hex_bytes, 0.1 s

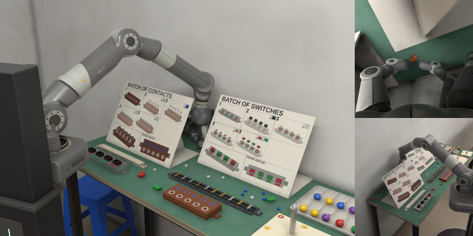R 85 727 1645, -7 100 5, -41 -7 91, 24, tips 0 -25 158, 30 125 157, 0 23 160, -30 124 157. Base. Camera 760, 0 35 94, 100 1 0

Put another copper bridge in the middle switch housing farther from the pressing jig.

7F680283E80E80C7F8D71800800800800800800800800800800800800800800800
